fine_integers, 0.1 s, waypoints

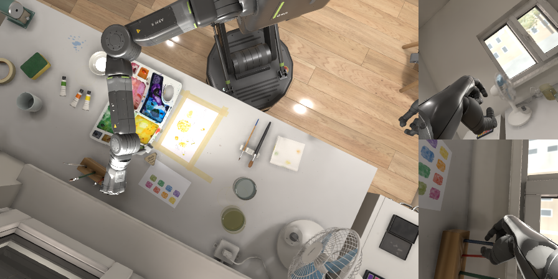R 423 -777 122, -2 -73 -68, 100 -7 5, 7, tips 15 31 124, 16 61 125, 7 45 65, -10 42 57, -22 41 52. L 550 155 322, 49 -60 -63, -47 43 -77, 15, tips 17 -26 106, 17 -68 108, 6 -44 75, -10 -40 66, -22 -39 59. Camera 463 -409 1149, -8 3 -100, 31 95 0
42254,-77681,12211,18136,16479,-7312,720,1510,3088,12413,1590,6119,12548,650,4498,6459,-998,4203,5725,-2204,4076,5191,55001,15535,32171,-9967,24303,-11990,1455,1693,-2612,10641,1712,-6781,10770,650,-4353,7452,-989,-4039,6601,-2168,-3943,5902

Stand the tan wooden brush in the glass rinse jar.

42266,-77241,12342,18076,16448,-7406,671,1521,3001,12412,1560,6230,12555,653,4360,7311,-996,4068,6520,-2094,3972,5589,54916,15625,32241,-9971,24300,-11996,1469,1708,-2679,10641,1688,-6776,10761,650,-4361,7380,-999,-4090,6445,-2149,-3941,5911
